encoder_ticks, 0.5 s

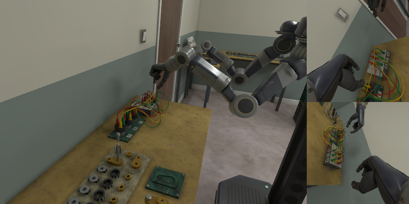R joints 15 43 -20 81 46 -64 -63, 665 -108 1024, 60 4 -80, 36 88 32, 18, tips 15 24 125, 15 70 125, 7 43 74, -10 41 66, -21 39 60. L joints 27 52 -30 73 47 -69 -41, 676 203 1012, 35 2 -94, -69 69 -25, 19, tips 16 -23 125, 16 -70 125, 6 -43 74, -10 -40 66, -21 -39 60. Torso joints 602. Base. Camera 384 1116 1333, 29 -87 -40, -94 -34 6
2217,2540,1819,2966,2573,1315,1328,18,15,24,125,15,70,125,7,43,74,-10,41,66,-21,39,60,2358,2644,1705,2877,2587,1265,1580,19,16,-23,125,16,-70,125,6,-43,74,-10,-40,66,-21,-39,60,602,0,0,2048

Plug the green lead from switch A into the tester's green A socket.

2224,2515,1816,3076,2496,1271,1433,18,15,24,125,15,70,125,7,43,74,-10,41,66,-21,39,59,2528,2600,1750,2956,2754,1217,1265,19,15,-23,125,15,-70,125,6,-42,74,-10,-40,66,-21,-39,60,603,0,0,2048
